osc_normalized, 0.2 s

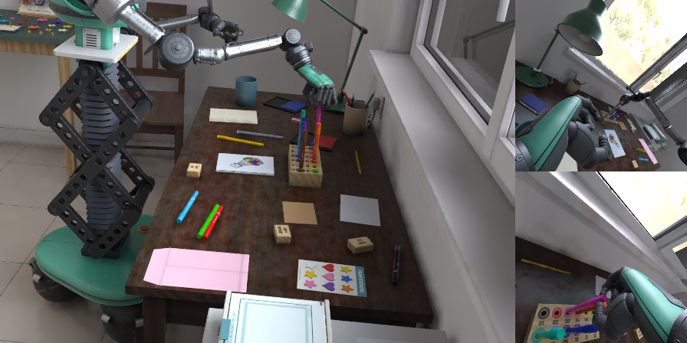R 675 -192 189, 3 -14 -99, 90 -43 9, 2, tips 18 34 106, 19 57 108, 6 45 63, -10 42 56, -22 42 51. L 353 259 273, -1 -99 -17, -100 1 0, 14, tips 17 -26 107, 18 -67 108, 6 -44 74, -10 -40 66, -22 -39 59. Base. Camera 538 -1815 780, -1 90 -44, 100 5 8

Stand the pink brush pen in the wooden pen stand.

[-0.002, -0.004, -0.007, 0.000, 0.000, 0.000, 1.00, 0.000, 0.000, 0.000, 0.000, 0.000, 0.000, 0.000, 0.000, 0.000, 0.000, 0.000, 0.000, 0.000, 0.000, 0.000, 0.000, 0.000, 0.000, 0.000, 0.000, 0.000, 0.71, 0.000, 0.000, 0.000, 0.000, 0.000, 0.000, 0.000, 0.000, 0.000, 0.000, 0.000, 0.000, 0.000, 0.000, 0.000, 0.000, 0.000, 0.000]
